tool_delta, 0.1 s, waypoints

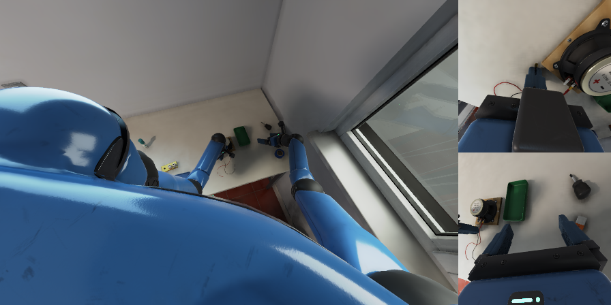R 230 819 516, -46 71 53, 85 18 50, 94. L -56 912 422, 0 100 0, 68 0 73, 2. Camera 924, 0 89 45, 100 0 0

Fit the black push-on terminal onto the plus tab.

R500500501500500500500 L498504480499501501498
